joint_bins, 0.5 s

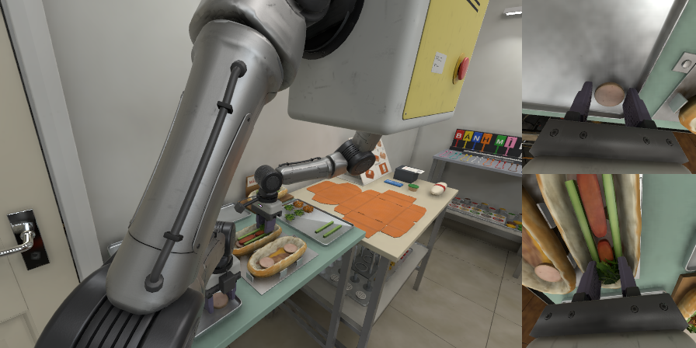R joints 22 20 -73 97 27 -85 -21, 312 -39 55, 0 0 -100, 100 0 0, 29. L joints -16 37 -40 111 16 -75 47, 190 225 18, 0 0 -100, 0 -100 0, 50. Torso joints 605. Camera -201 462 514, 69 -63 -35, -66 -75 4

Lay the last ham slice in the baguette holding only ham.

128 128 128 128 128 128 128 99 128 128 128 128 128 128 128 112 128
